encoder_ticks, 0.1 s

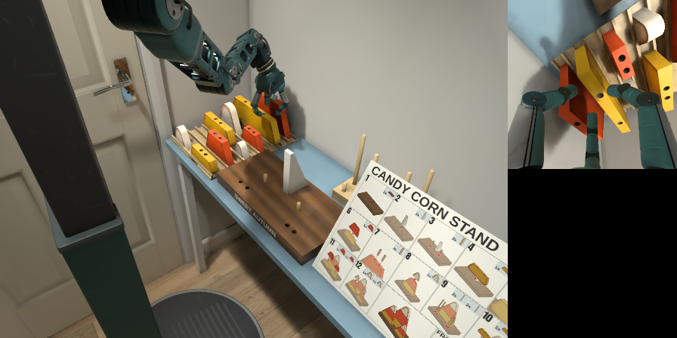R joints -41 39 55 -35 -90 -81, 518 319 130, 7 18 -98, -57 81 11, 53, tips 0 -35 152, 30 17 152, -30 17 152. Torso joints 747. Base. Camera -94 -629 780, 39 67 -63, 86 -51 -2
1578,2495,2672,1655,1026,1126,53,0,-35,152,30,17,152,-30,17,152,747,0,0,2048

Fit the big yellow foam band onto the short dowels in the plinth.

1578,2497,2655,1655,1039,1134,53,0,-35,152,30,18,152,-30,18,152,747,0,0,2048
